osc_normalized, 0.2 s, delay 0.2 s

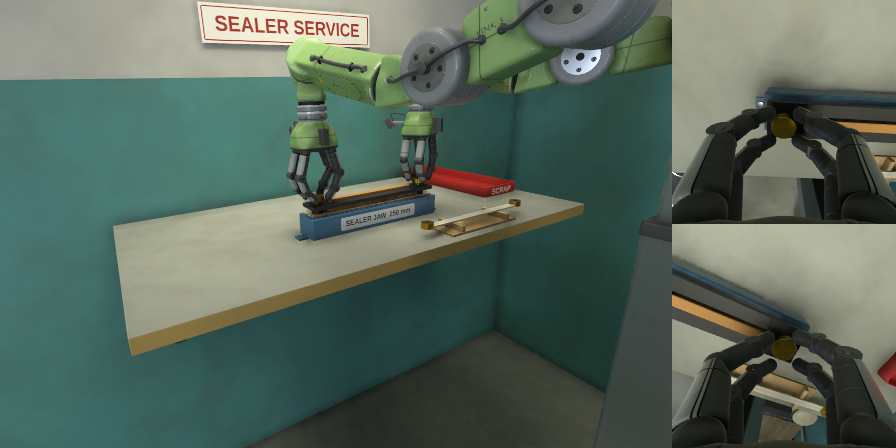R 466 -10 96, 0 0 -100, 44 -90 0, 18, tips 18 -17 146, 18 17 146, -18 17 146, -18 -17 146. L 464 270 92, 0 0 -100, 5 -100 0, 19, tips 18 17 147, 18 -17 147, -18 -17 147, -18 17 147. Base. Camera -249 625 288, 83 -46 -32, -50 -87 -4

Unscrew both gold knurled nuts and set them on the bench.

[0.001, -0.001, -0.009, 0.000, 0.003, -0.111, 0.89, 0.000, 0.016, 0.000, 0.000, -0.014, 0.000, 0.000, -0.013, 0.000, 0.000, 0.013, 0.000, 0.000, 0.000, 0.000, 0.000, 0.000, 0.000, 0.94, 0.000, -0.019, 0.000, 0.000, 0.018, 0.000, 0.000, 0.023, 0.001, 0.000, -0.017, 0.000, 0.000, 0.000, 0.000]
